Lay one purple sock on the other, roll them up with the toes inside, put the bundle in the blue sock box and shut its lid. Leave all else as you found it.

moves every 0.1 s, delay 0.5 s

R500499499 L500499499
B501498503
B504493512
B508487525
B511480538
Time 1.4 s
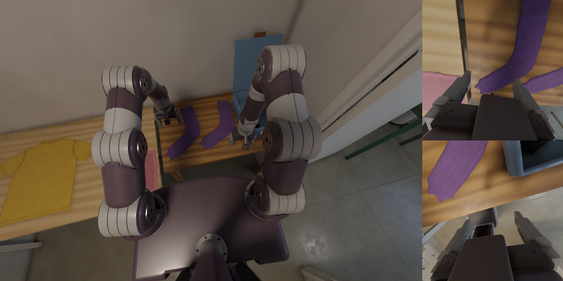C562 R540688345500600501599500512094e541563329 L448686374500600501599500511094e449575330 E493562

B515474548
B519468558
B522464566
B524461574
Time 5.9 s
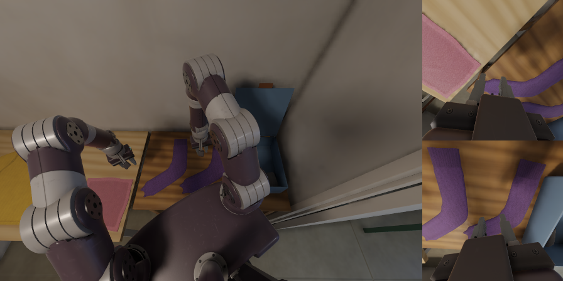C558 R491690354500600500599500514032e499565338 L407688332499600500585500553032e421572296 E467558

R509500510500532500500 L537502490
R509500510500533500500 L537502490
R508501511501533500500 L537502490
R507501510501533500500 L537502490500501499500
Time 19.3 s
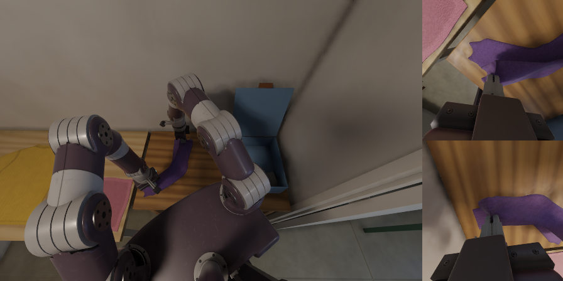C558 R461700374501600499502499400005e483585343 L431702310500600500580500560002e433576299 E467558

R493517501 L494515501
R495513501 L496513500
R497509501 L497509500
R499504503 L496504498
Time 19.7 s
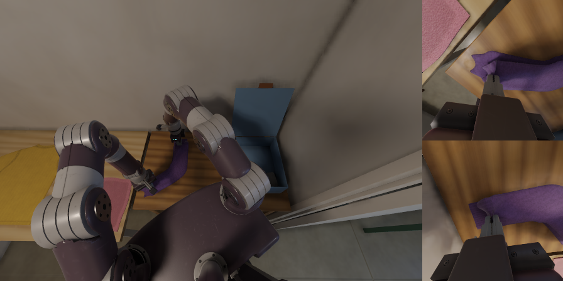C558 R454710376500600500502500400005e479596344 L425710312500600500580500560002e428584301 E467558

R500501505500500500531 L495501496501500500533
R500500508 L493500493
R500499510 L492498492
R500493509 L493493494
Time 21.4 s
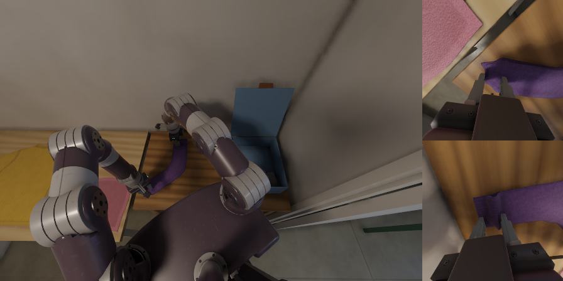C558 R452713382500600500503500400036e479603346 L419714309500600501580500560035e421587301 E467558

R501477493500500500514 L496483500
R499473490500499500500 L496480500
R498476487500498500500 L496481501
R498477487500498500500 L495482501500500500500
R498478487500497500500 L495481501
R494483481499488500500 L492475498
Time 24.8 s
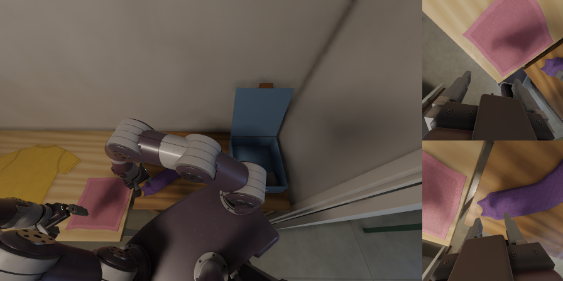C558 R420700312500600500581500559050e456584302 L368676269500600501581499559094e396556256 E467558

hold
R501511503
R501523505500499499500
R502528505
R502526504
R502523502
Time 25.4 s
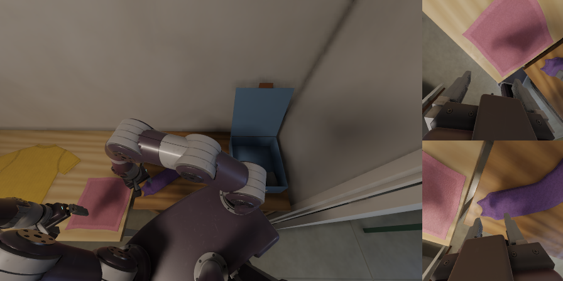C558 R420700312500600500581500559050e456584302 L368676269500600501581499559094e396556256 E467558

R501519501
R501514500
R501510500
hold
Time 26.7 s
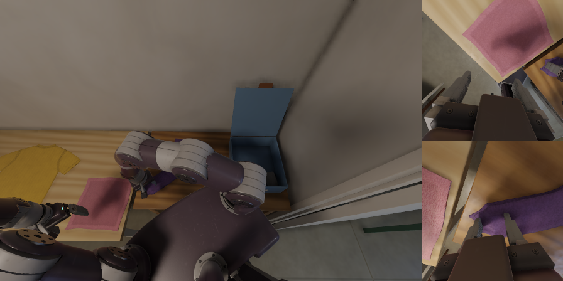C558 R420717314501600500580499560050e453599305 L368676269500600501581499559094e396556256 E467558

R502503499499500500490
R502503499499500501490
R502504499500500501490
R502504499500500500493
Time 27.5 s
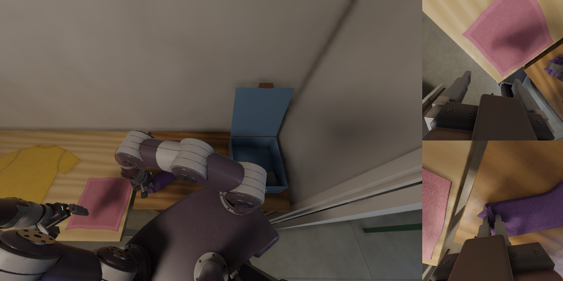C558 R420717314500600500580500559013e453599305 L368676269500600501581499559094e395556256 E467558

hold
hold
hold
hold
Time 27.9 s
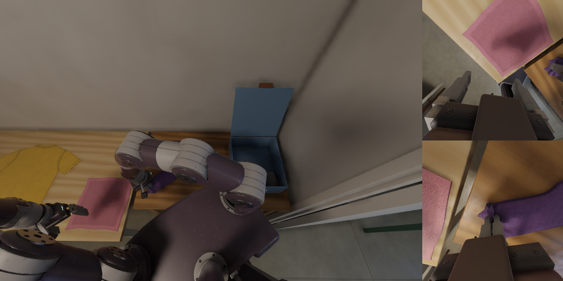C558 R420717314500600500580500559007e453599305 L368676269500600501581499559094e395556256 E467558

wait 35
R503491499495500506500
R506480500490500512500
R508474505489500515500
R512475508489500516500
R515479510488500516500
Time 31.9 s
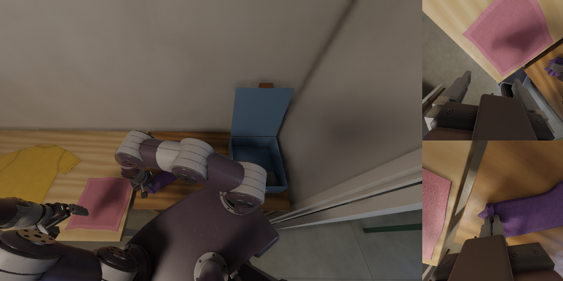C558 R420717314500600500580500559007e453599305 L368676269500600501581499559094e395556256 E467558

R516482511488500516500
R518487512488500515500
R519490513488500516500
R520495514489500516500
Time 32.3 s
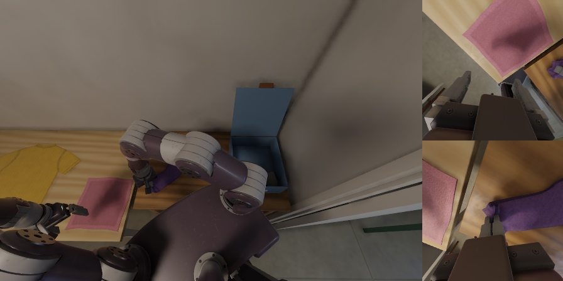C558 R423709315484598487579521558007e463590312 L368676269500600501581499559094e396556256 E467558

R521499514489500515500
R521504514491500511500
R520508513495500507500
R518512511
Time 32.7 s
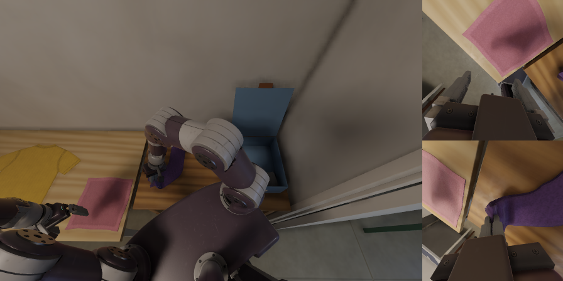C558 R429703320462588471571548552007e478591321 L368676269500600501581499559094e396556256 E467558

R517515510499500501500
R514519509
R510519506500500500517
R506511503
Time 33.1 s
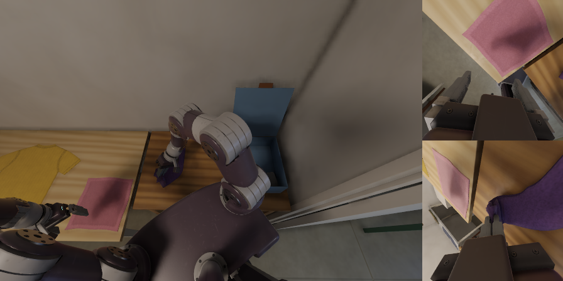C558 R437703326446575460560567544007e488598329 L368676269500600501581499559094e395556255 E467558

R504499502501500500519
R506484504
R508475505501500498503
R503474501507500490500
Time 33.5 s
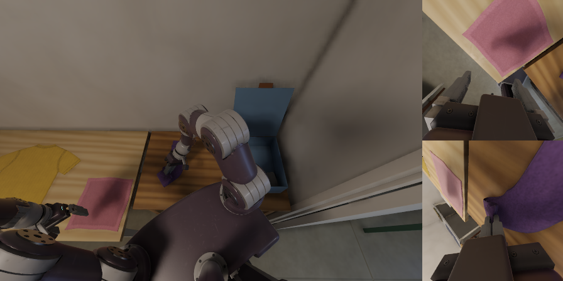C558 R443710331445573459559569543007e491605334 L368676269500600501581499559094e395556255 E467558

R495479495513499482520
R489484490516499478500
R485489488517499477500
R484493487516500478500
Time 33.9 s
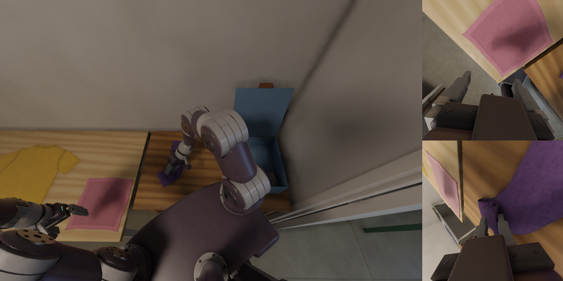C558 R446708332445573460559568544029e493600334 L368676269500600501581499559094e396556255 E467558

R484495487515500480500
R485496488513500483500
R486497490511500486500
R490497494509500490500
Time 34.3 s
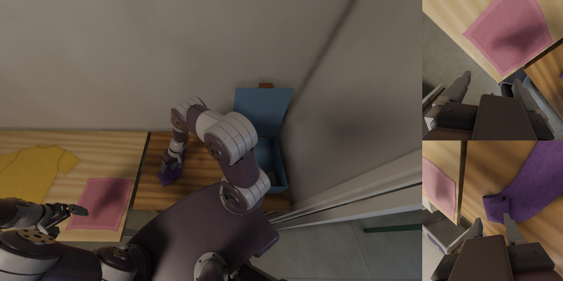C558 R443700330467591475573542554049e482584323 L368676269500600501581499559094e395556256 E467558

hold
hold
hold
hold
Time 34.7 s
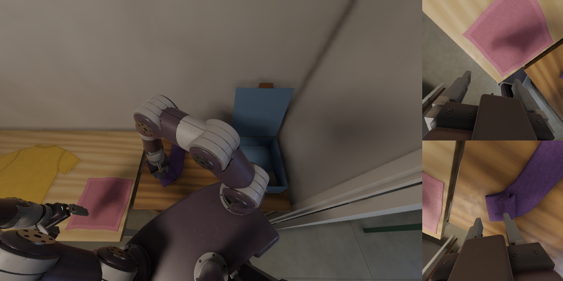C558 R436698325493600494580509560049e465578314 L368676269500600501581499559094e396556256 E467558

hold
R502511500503502496500
R503523500505503493500
R503529500505503493500
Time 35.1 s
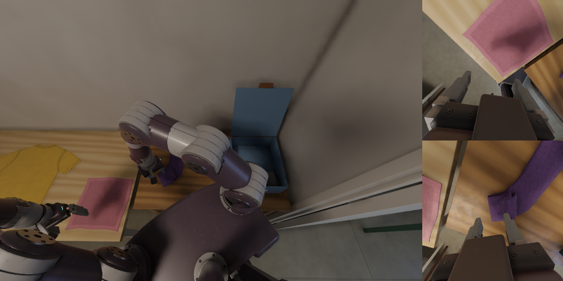C558 R434698324500600500580500560049e463579312 L368676269500600501581499559094e396556256 E467558

R502527500504502495500
R502524500
R502521500501500499500
R502515500
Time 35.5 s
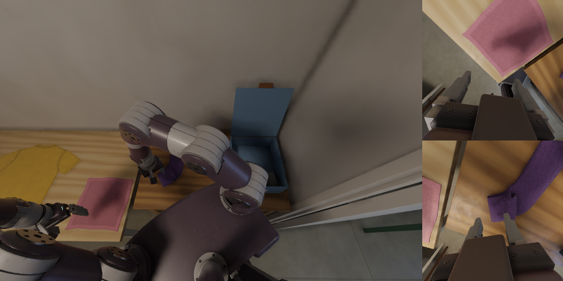C558 R434701324504600502581496558049e460583311 L368676269500600501581499559094e396556256 E467558

R502510500
hold
R501501500500500501460
R501501500500500501460
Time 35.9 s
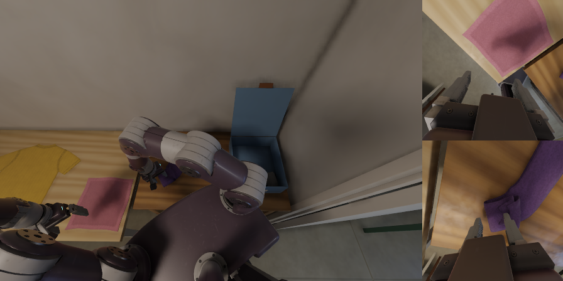C558 R435713324511599507582488556049e457594310 L368676269500600501581499559094e396556256 E467558

R502501500500500500460
R501502499500500500492
R501502499500500501495
R502502499500500501495
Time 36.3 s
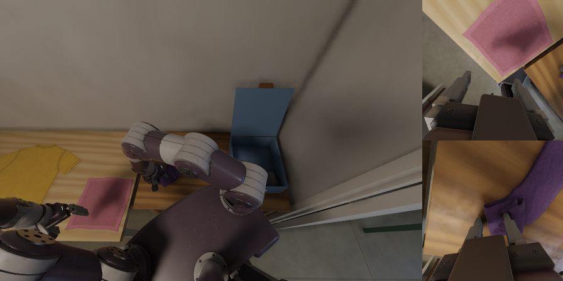C558 R435716324511599507582487556049e456596310 L368676269500600501581499559094e396556256 E467558

hold
hold
R502501499498499501500
R502494500495493506500
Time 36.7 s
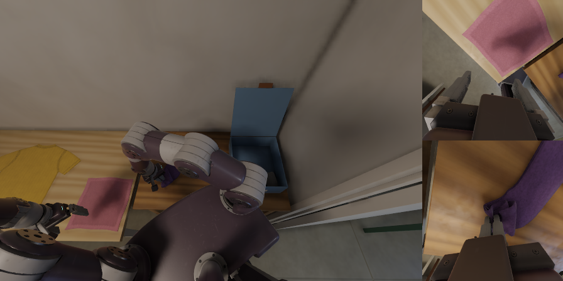C558 R434716324511599507582487556009e456596310 L368676269500600501581499559094e396556256 E467558

R503486502491487511500
R506481506489483512500
R508481509488482512500
R509483511487482511500
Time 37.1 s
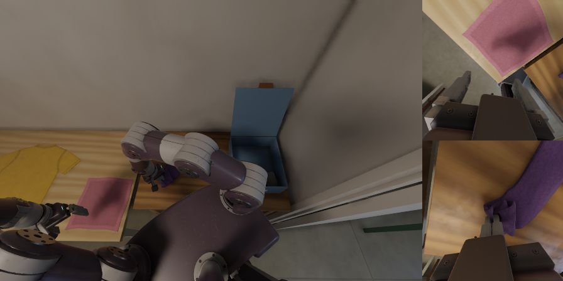C558 R435716324510599507582488556006e456596310 L368676269500600501581499559094e396556256 E467558

R509485512486482511500
R509488514485482511500
R511492515485482510500
R512496516485482508500
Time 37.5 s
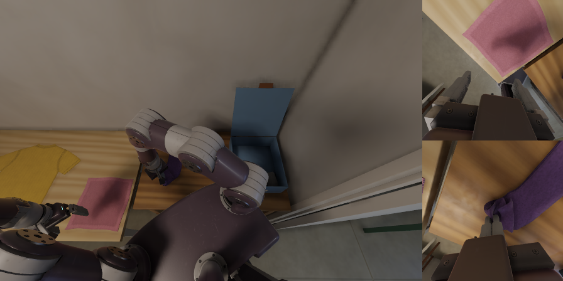C558 R436710326496600495570506571006e460590316 L368676269500600501581499559094e396556256 E467558

R512499517485482507500
R512503516488484505500
R513507515493487503500
R512511513497492501500
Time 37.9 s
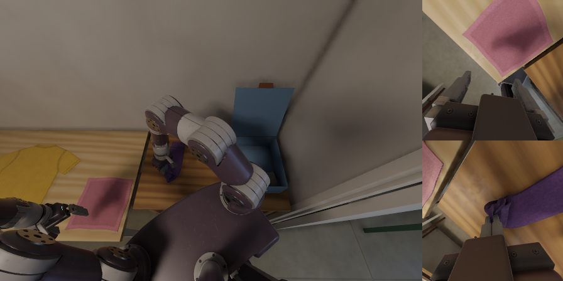C558 R440705332485594470544534583006e473589330 L368676269500600501581499559094e396556256 E467558

R510513511
R508515509
R507515507501500500518
R504508504
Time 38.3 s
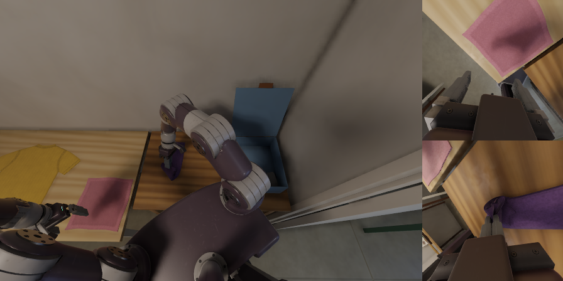C558 R446706339487586451522551583005e478599339 L368676269500600501581499559094e396556255 E467558

R502498502500500500520
R502485504
R502474506502501500537
R499469501512502497500
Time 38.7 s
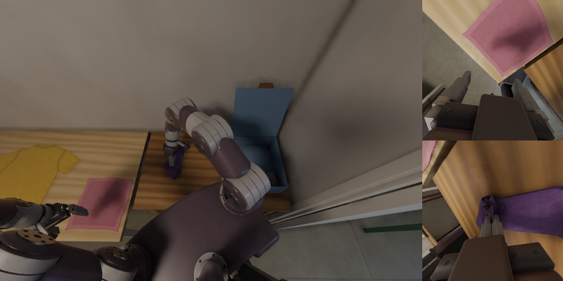C558 R449712343489586450520552583005e480606343 L368676269500600501581499559094e396556255 E467558

R497472491520503494500
R493480485522510492500
R489489483519519491500
R488495484516523492500
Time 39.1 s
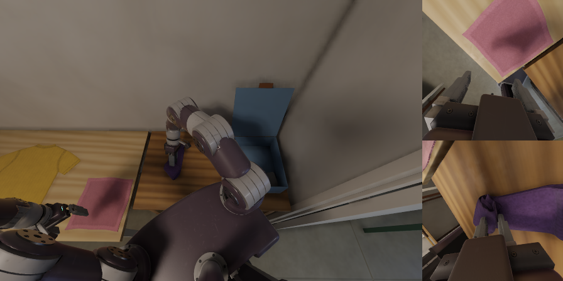C558 R449707345488586451520551584048e481601343 L368676268500600501581499559094e396556255 E467558

R488497485515523492500
R490497487513520493500
R492497489510516495500
R496498494505509498500
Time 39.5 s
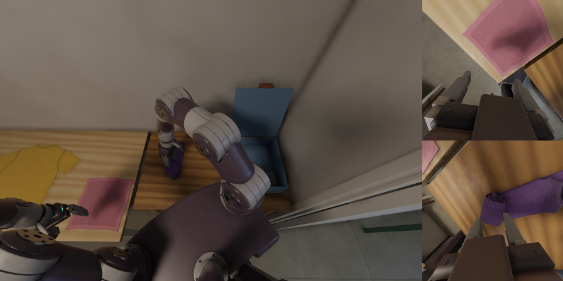C558 R446699341493597479538522590048e476583330 L368676269500600501581499559094e396556256 E467558

hold
hold
hold
hold
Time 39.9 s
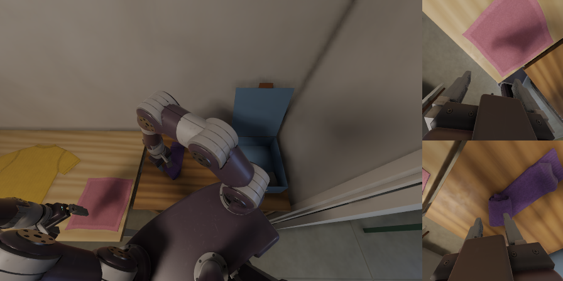C558 R441698335500600499563501577048e469579319 L368676269500600501581499559094e396556256 E467558

R505511498503504497500
R509523497506508494500
R510528497507509494500
R508527498506507495500
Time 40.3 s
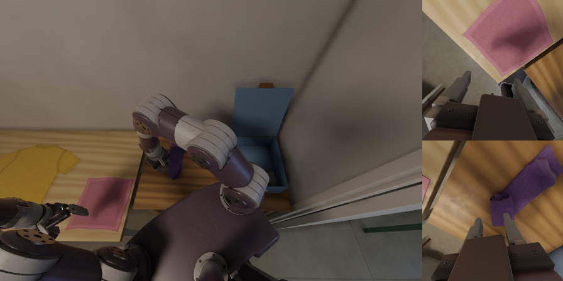C558 R441698335500600500566500576048e468579318 L368676269500600501581499559094e396556255 E467558

R505525498
R503521499
R502515499
R502510499
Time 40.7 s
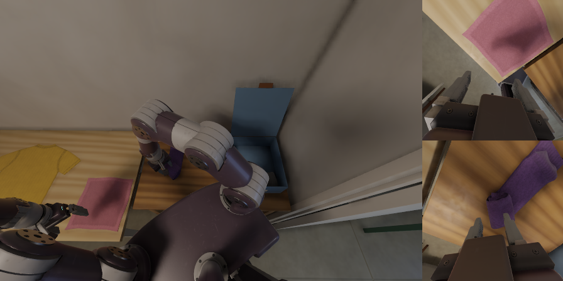C558 R443706334507600506572491569048e465586317 L368676269500600501581499559094e396556256 E467558

hold
R502504500500500500460
R502504500499500500460
R502503499499500500460
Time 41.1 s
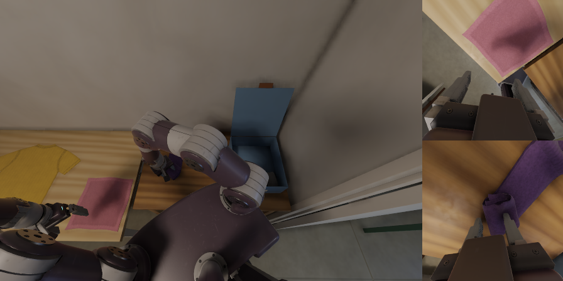C558 R444715334510599508573487567048e463594317 L368676269500600501581499559094e396556256 E467558

R502505498
hold
R502505499
R502503499498499501500
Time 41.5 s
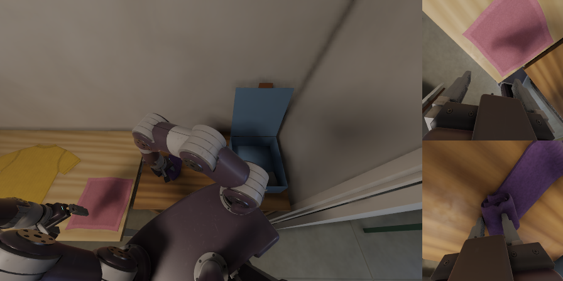C558 R444715334510599509573486567011e462595317 L368676269500600501581499559094e395556256 E467558

R502496501495491504500
R503488503492482507500
R503483507491478508500
R504481510490477507500
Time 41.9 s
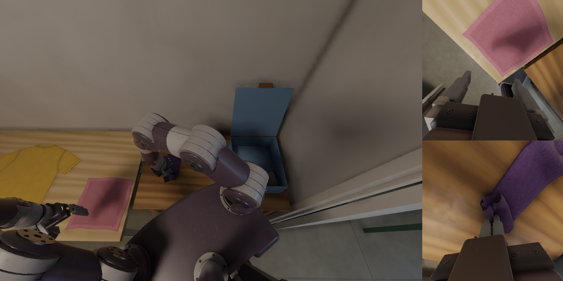C558 R444715334510599509573486567007e462595317 L368676269500600501581499559094e395556256 E467558

R504482513490477506500
R503484516489476506500
R504488518488476504500
R504491520488476503500
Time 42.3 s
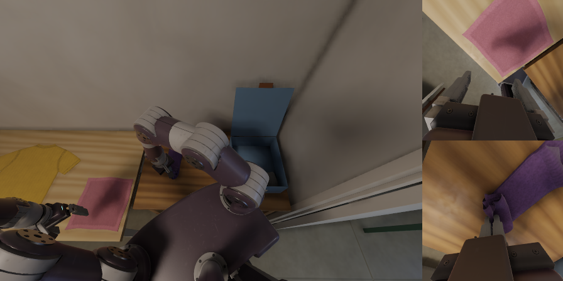C558 R445711335502600501558498581007e466589321 L368676269500600501581499559094e396556256 E467558

R505496521489476502500
R505499521489477502500
R506503521492479501500
R505507520495483500500
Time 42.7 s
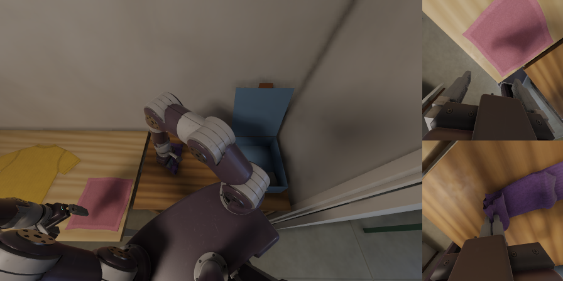C558 R446705342496599485528516595007e472586330 L368676269500600501581499559094e396556256 E467558

R505511517498490500500
R505513515
R504515512
R503516509501500500517
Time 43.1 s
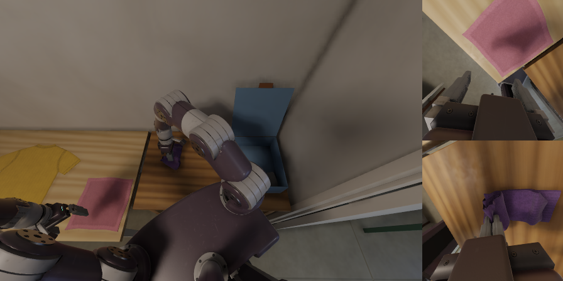C558 R448704351502595469496531595007e475594338 L368676269500600501581499559094e396556255 E467558

R502509506
R501498503500500501519
R500483503
R500472503502501500522
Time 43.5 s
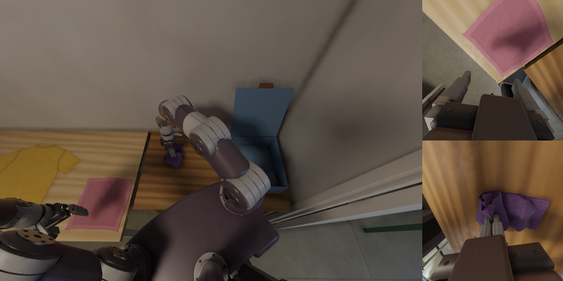C558 R449710357505594468487533594007e476603342 L368676269500600501581499559094e396556255 E467558

R499470494510508499500
R497473483518516499500
R494482477519524499500
R492491476515528498500
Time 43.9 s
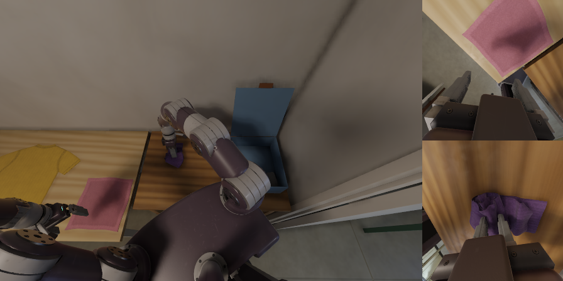C558 R449709359504595468487533594026e477603343 L368676268500600501581499559094e396556255 E467558

R493496479511527498500
R494498484508522499500
R497499491505513500500
hold
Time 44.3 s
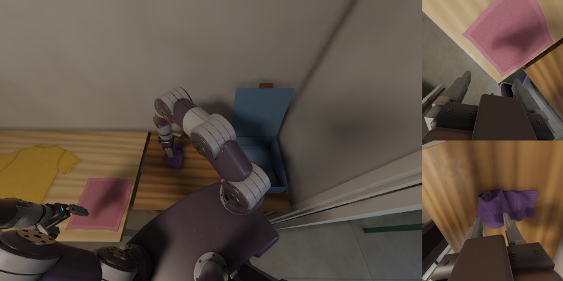C558 R448699354501599487508513599048e476585334 L368676269500600501581499559094e396556255 E467558

hold
hold
hold
R503511498504501498500
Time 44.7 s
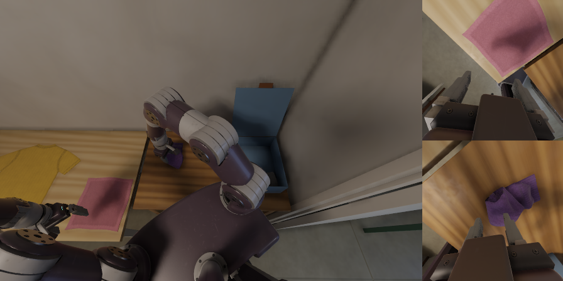C558 R445698348500600500538500592048e472581326 L368676269500600501581499559094e396556256 E467558

R505522497507501496500
R504527497507501497500
R503526497506501498500
R503523498
R502520499
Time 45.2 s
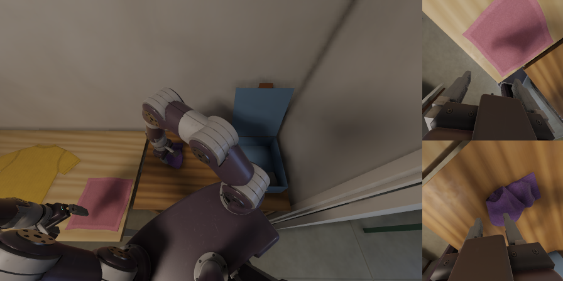C558 R445698348500600501539499592048e471582325 L368676269500600501581499559094e396556255 E467558

R501515500
R501510500
R502505499
R502502499500500500460
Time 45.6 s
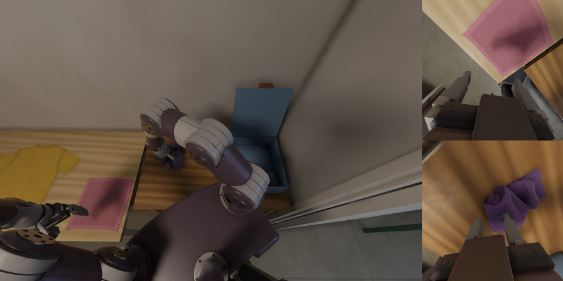C558 R446710346505599510541489591048e468591324 L368676269500600501581499559094e396556256 E467558

R502501499500500500460
R502502499500500500469
R502502499
hold
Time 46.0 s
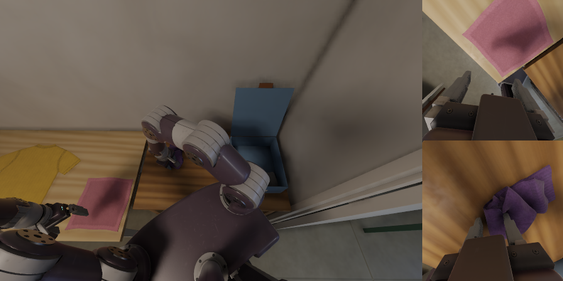C558 R446715347505599511541488591048e467595324 L368676269500600501581499559094e396556256 E467558

R502502500499500500500
R502501500498499500500
R502494501496494501500
R502486503493488502500
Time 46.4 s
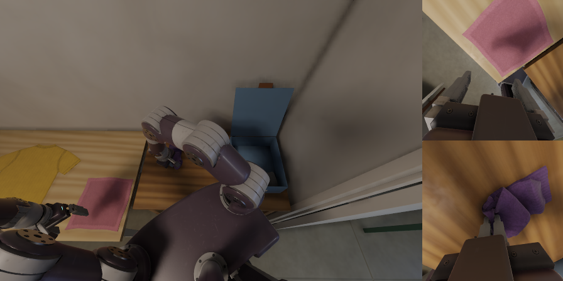C558 R446715347505599512541487590008e467595324 L368676269500600501581499559094e395556256 E467558

R501481507491485503500
R502481511491484503500
R502483513491484502500
R501485515491484502500
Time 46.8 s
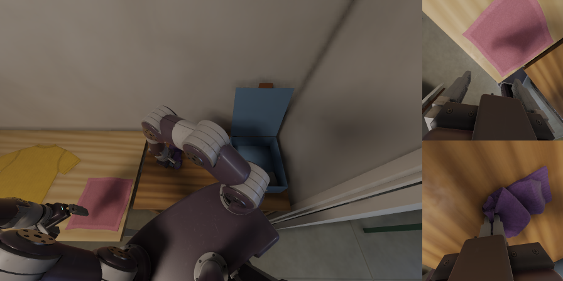C558 R446715347505599510539489591008e467594325 L368676269500600501581499559094e396556256 E467558

R501488518491484501500
R502491520491484501500
R502495521491484500500
R502498521492485500500
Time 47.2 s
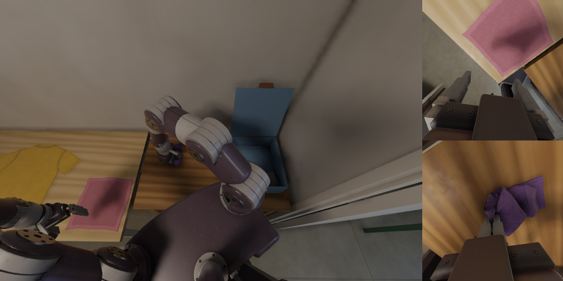C558 R446708350501600499519501598008e471589331 L368676269500600501581499559094e396556255 E467558

R502502521494486500500
R502505519496488500500
R502508518
R502511516
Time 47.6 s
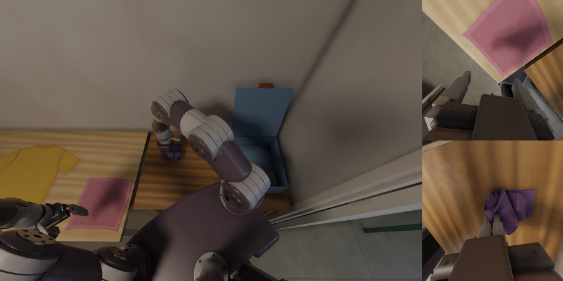C558 R446703358501599485496515599008e475592338 L368676269500600501581499559094e396556255 E467558

R502514513501499500500
R502514509501499500516
R501507505
R501498502501500500506
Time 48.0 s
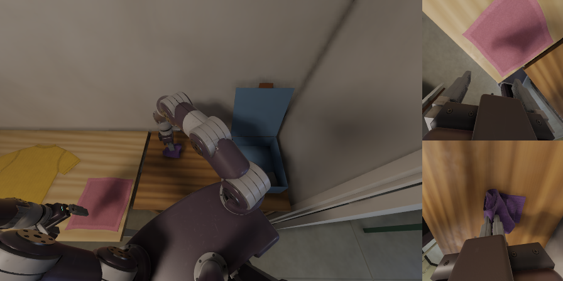C558 R447705366505597477478523595008e476601343 L368676269500600501581499559094e396556255 E467558

R500483502
R500472501501501500540
R501472496508505502540
R503479488515508503539
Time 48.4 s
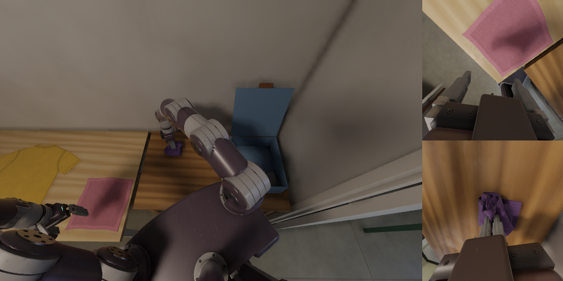C558 R447710371506597478477523595024e477608345 L368676269500600501581499559094e396556255 E467558

R503486485515510502500
R502492486512510502500
R501497492506507501500
hold
